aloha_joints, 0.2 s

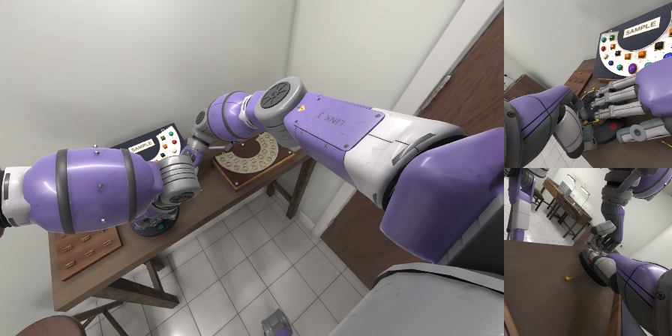R joints 99 17 -120 40 -12 69 52, 530 -44 -10, 0 34 -94, -44 85 30, 30, tips 55 104 74, 27 143 97, 4 153 102, -18 145 97. L joints 111 9 -117 99 63 -96 154, 455 39 28, 0 0 -100, -54 -84 0, 5, tips 17 -32 106, 18 -61 108, 7 -44 74, -10 -40 66. Torso joints 433. Base. Head -34 52. Camera 148 -41 509, 51 -34 -78, -56 -83 0
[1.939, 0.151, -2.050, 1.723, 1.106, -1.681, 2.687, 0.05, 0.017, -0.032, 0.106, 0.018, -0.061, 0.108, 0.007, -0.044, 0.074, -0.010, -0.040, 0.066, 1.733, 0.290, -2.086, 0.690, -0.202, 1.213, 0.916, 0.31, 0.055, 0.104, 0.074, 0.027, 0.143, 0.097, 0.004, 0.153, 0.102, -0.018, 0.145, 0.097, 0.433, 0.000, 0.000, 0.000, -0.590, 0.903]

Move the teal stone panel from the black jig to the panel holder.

[1.939, 0.150, -2.049, 1.720, 1.108, -1.682, 2.686, 0.00, 0.017, -0.037, 0.107, 0.018, -0.056, 0.108, 0.007, -0.043, 0.074, -0.010, -0.040, 0.066, 1.731, 0.291, -2.095, 0.692, -0.221, 1.203, 0.894, 0.15, 0.055, 0.104, 0.074, 0.034, 0.129, 0.109, 0.004, 0.153, 0.102, -0.017, 0.145, 0.098, 0.433, 0.000, 0.000, 0.000, -0.590, 0.903]
